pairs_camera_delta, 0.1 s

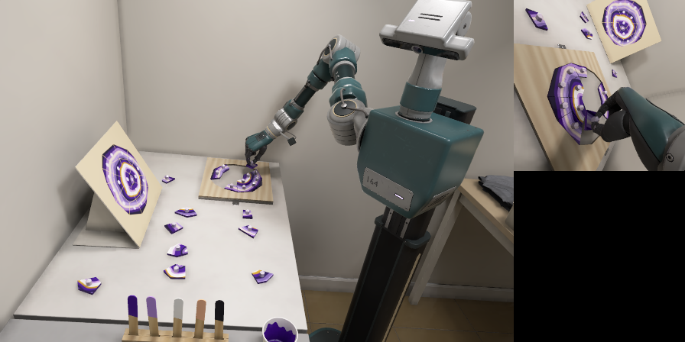R -20 -40 1432, -24 70 67, -88 14 -46, 0, tips 15 36 124, 16 59 125, 6 45 63, -10 43 55, -22 42 50. Base. Camera 1512, 10 -88 -47

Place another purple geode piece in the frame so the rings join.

position x=-3 y=-4 z=+35 rotation rx=+0.0 ry=+5.0 rz=+2.5 grip=-1 thumb thumb_x=+1 thumb_y=+11 thumb_z=-4 index index_x=+2 index_y=-9 index_z=-3 middle middle_x=+0 middle_y=+0 middle_z=+0 ring ring_x=+0 ring_y=+0 ring_z=+0 little little_x=+0 little_y=+0 little_z=+0 | base forward=+0 left=+0 turn_left=+0.0
